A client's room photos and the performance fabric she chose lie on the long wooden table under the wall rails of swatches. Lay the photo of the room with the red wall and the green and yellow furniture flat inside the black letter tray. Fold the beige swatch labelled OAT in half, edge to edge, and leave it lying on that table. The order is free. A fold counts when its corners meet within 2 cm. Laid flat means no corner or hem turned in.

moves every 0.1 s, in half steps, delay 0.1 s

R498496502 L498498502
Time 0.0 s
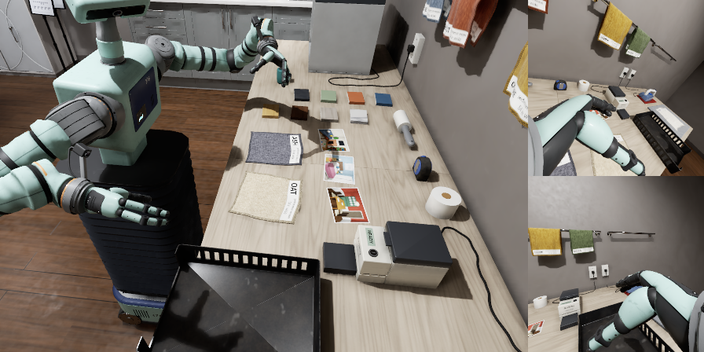C541 R449615356576553537558469425081t513490603i518589604m503590605e335628367 L502603478461537416408484535081t513510603i518411604m503411605e468629575

R498496504502500500500
R503496510510498497500
R512494519521492492500e511510493
R521488528537488487500e519514488
R528482538553484483500e525522486
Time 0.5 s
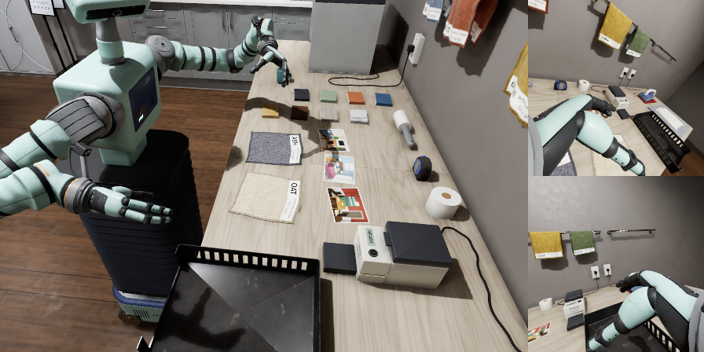C541 R451614360577545546560476424081t513490603i518589604m503590605e337630365 L502603478461537416408484535081t513510603i518411604m503411605e468629575

R534474543566480480500e534526481
R536466547580476479500e542528478
R538460547595472481500e552534477
R542452540607468484500e562532474
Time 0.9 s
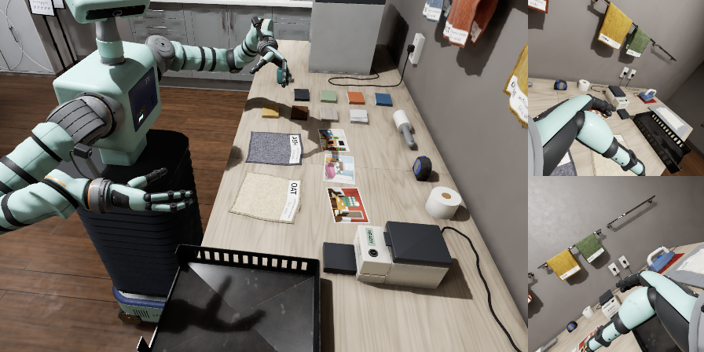C541 R459607370570499571571508430081t513490603i518589604m503590605e347637360 L502603478461537416408484535081t513510603i518411604m503411605e468629575

R547450530618464489500e570530474
R554456517628460498500e580530475
R567466508640456511500e588524474
R589488504649450525500e600520475
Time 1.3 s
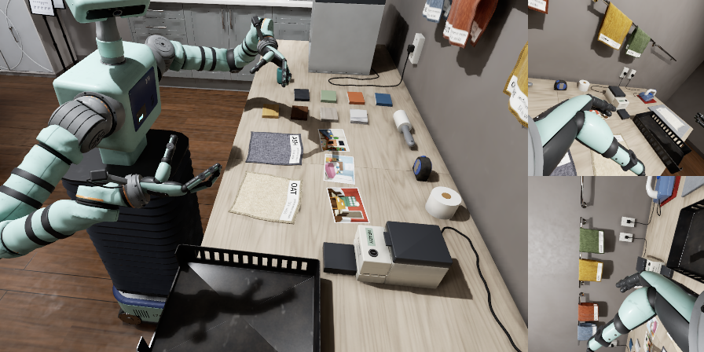C541 R469596375551438560585545474081t513490603i518589604m503590605e359642356 L502603478461537416408484535081t513510603i518411604m503411605e468629575

R613514510654444538500
R631540526649440553500
R635558548636438562500
R631568571625438567500
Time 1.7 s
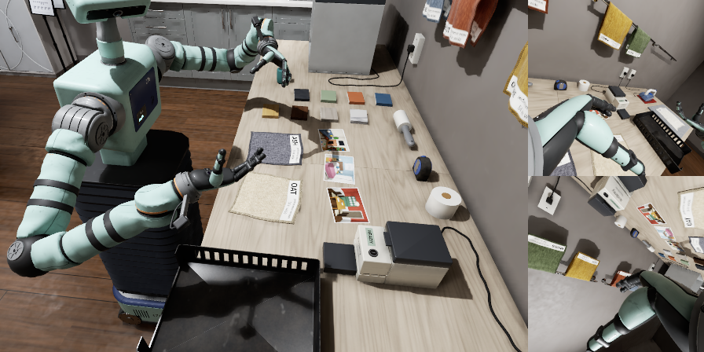C541 R498600376566426485555535576081t513490603i518589604m503590605e391647352 L503603478461537416408484535081t513510603i518411604m503411605e468629575

R620568586615444572500
R607566593605452577500 L496496502
R589562592596460580500
R574554584585468579500
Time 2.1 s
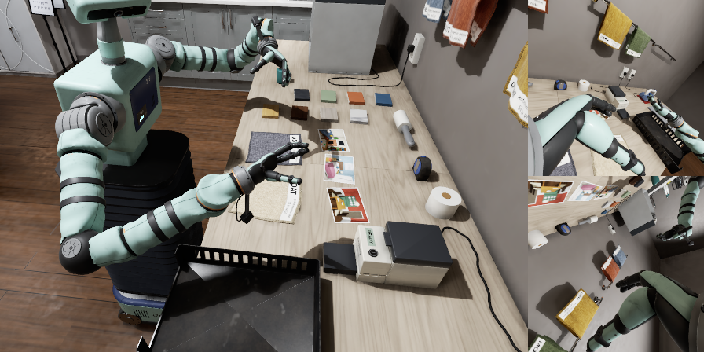C541 R523616392596482478518480596081t513490603i518589604m503590605e410643353 L502603478461537416408484535081t513510603i518411604m503411605e468629575

R561546571577478575500
R547536554569490572500e569422510
R538526539560498567500
R530516523551504558500
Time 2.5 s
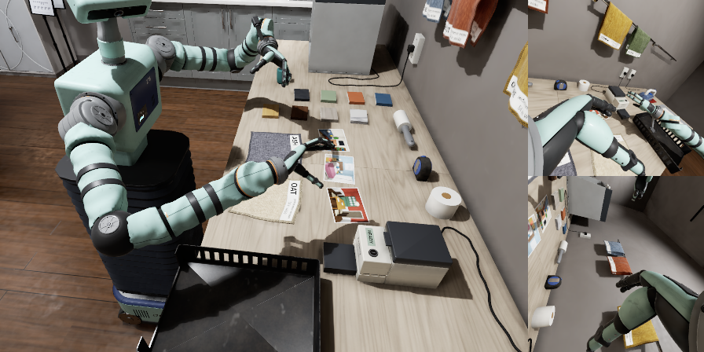C541 R538630408590544503529437572081t513490603i518589604m503590605e428629355 L502603478461537416408484535081t513510603i518411604m503411605e468629575

R525508512545508548500
R522502502538512541500e529440511
R518496496531512533500
R511492493524512526500
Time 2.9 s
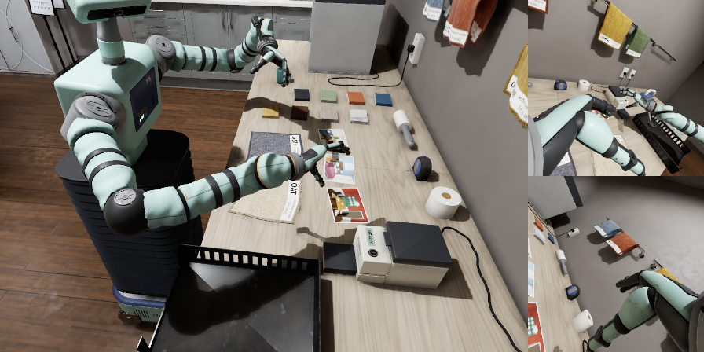C541 R544634411568570520557432545081t513490603i518589604m503590605e437616357 L502603478461537416408484535081t513510603i518411604m503411605e468629575

R506494495516510519500
R502494498509506509500
R500494500504502504500
hold
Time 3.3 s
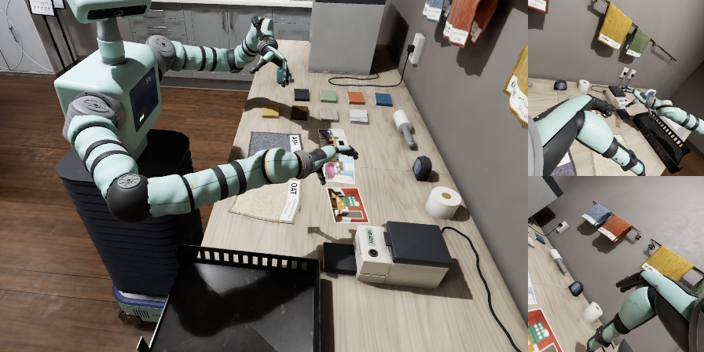C541 R547633410559577526570436531081t513490603i518589604m503590605e439610359 L502603478461537416408484535081t513510603i518411604m503411605e468629575

hold
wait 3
R494494503
hold
hold
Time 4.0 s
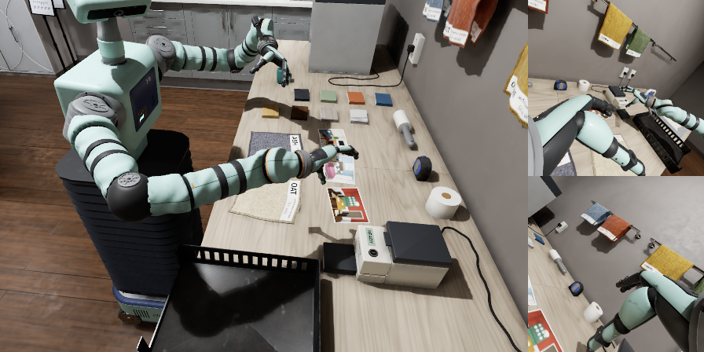C541 R546633410559577526570436531081t513490603i518589604m503590605e439610358 L502603478461537416408484535081t513510603i518411604m503411605e468629575

hold
R513510511500508500500t500503501i500498501m500499500e517524514
R532522519500514502500t500510503i500494502m500496501e531552529
R551536526500518502500t500503501i500497501m500496500e547564548
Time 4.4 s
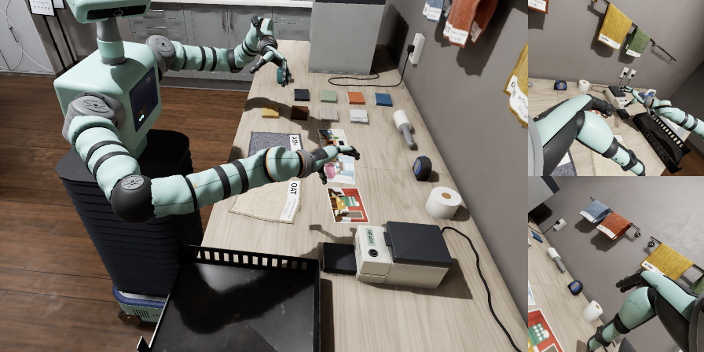C541 R550635412559577523572436527081t513493604i518587605m503588605e442615361 L502603478461537416408484535081t513510603i518411604m503411605e468629575

R563550532498518500500t500509502i500494502m500495500
R567554534498518500500t500500499i500501500m500500499
R567556534500518500500t500502500i500499500m500496500
R563560532500518500500t500499499i500499499
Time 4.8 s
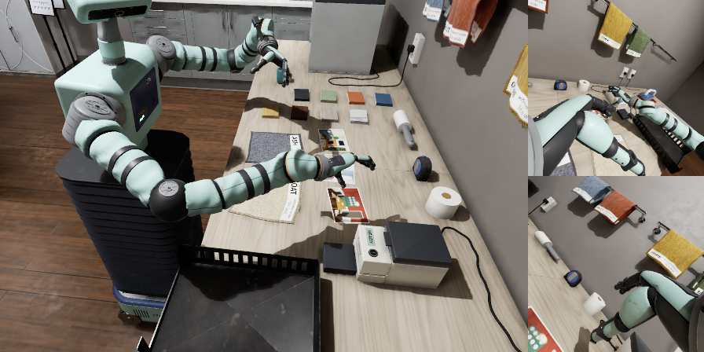C541 R563646417561578516576437519074t513498605i518584606m503585605e451625372 L503603478461537416408484535081t513510603i518411604m503411605e468629575

R557566529498518500500t500502499i500499499m500495500
R547568526498518500500i500502499m500496500
R534564521498518500500t500504500i500500498m500496500
R517554513498518500500i500503499m500499500
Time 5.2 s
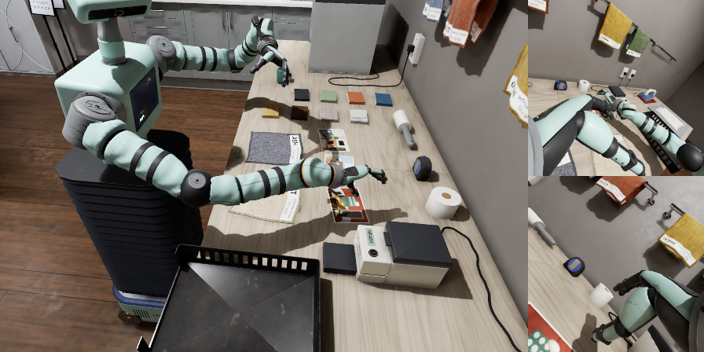C541 R577663423561579507578438508067t513500604i518580607m503579605e461637397 L502603478461537416408484535081t513510603i518411604m503411605e468629575

R505540508498518500500t500515501i500497501m500495500
R498522502t500501500i500501499m500499500
Ri500499499m500499500
hold
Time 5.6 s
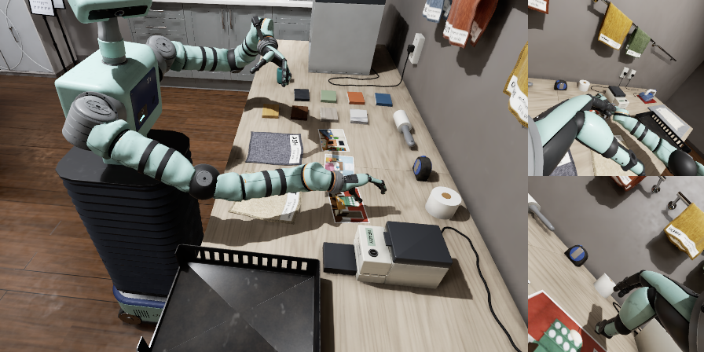C541 R578669424561579501579439502060t513505605i518579606m504577605e461641404 L502603479461537416408484535081t513510603i518411604m503411605e468629575

Ri500498499
hold
Rt500499500
R496496498
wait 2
R496494498
hold
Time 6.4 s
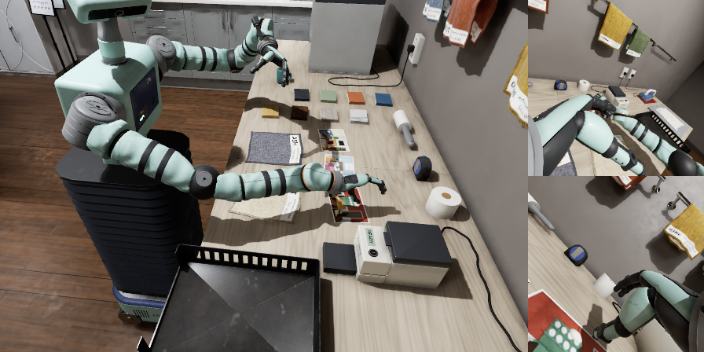C541 R578669424561579501579439502062t513502605i518577605m504577605e461641404 L502603478461537416408484535081t513510603i518411604m503411605e468629575

hold
R494500501
R494504501
R494506501
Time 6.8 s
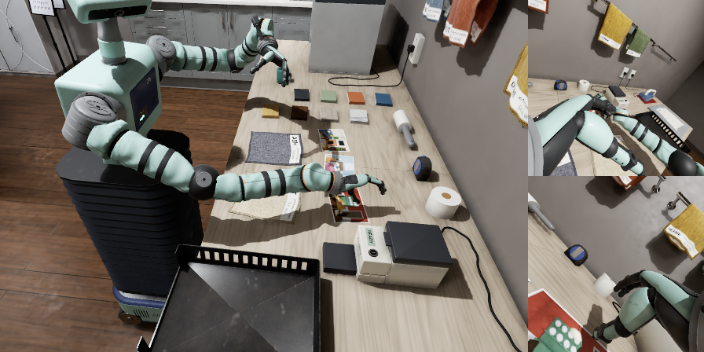C541 R577670424561579501579439502062t513502605i518577605m504577605e461641404 L502603478461537416408484535081t513510603i518411604m503411605e468629575

R494506501
R494506501
R494506501
R494508501
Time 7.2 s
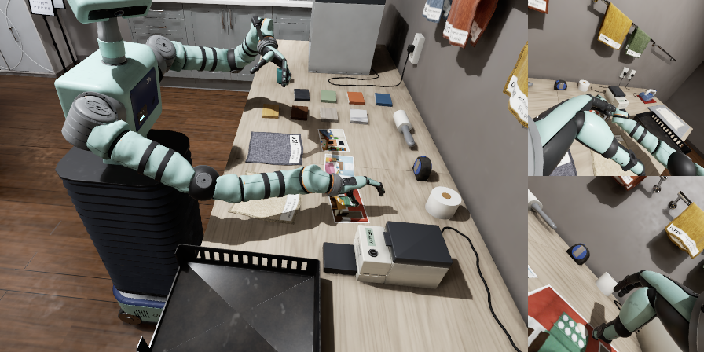C541 R577672424561579501579439502062t513502605i518577605m504577605e460642405 L502603478461537416408484535081t513510603i518411604m503411605e468629575

R496508500
R496506500
R496508500
R496512498
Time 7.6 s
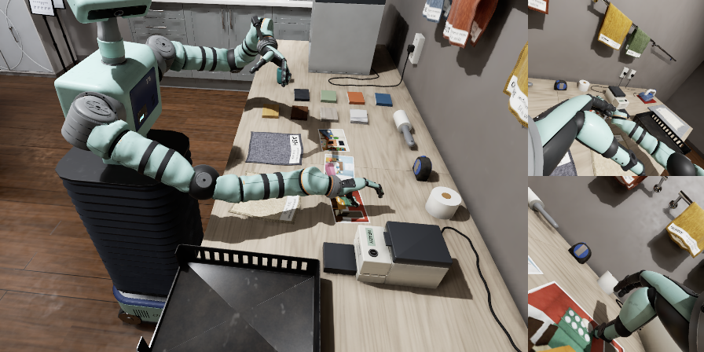C541 R577674425561579501579439502059t512505605i518577605m504577605e461643406 L502603478461537416408484535081t513510603i518411604m503411605e468629575

R498496498t501496500
hold
Rt501494499
hold
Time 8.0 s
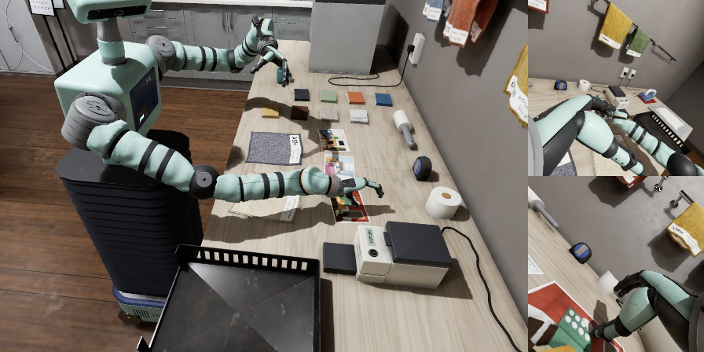C541 R577674425561579501579439502061t512503605i518577605m504577605e461643406 L503603478461537416408484535081t513510603i518411604m503411605e468629575

hold
Rt501496500
Rt501496500
R496500498
R488500499t501495500
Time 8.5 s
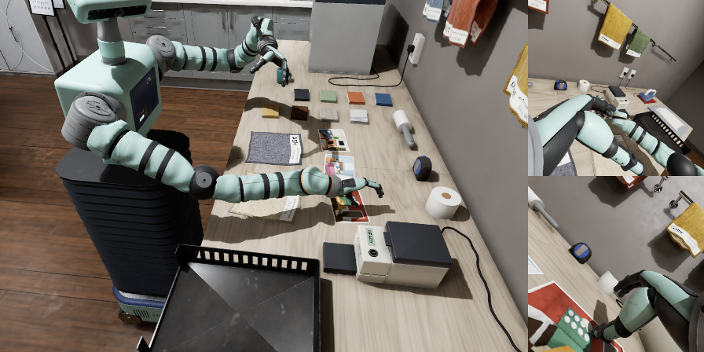C541 R577674425561579501579439502061t513503604i518577605m504577605e460643406 L502603478461537416408484535081t513510603i518411604m503411605e468629575

R472500501
R454500502
R434500502t500493499
R418500503
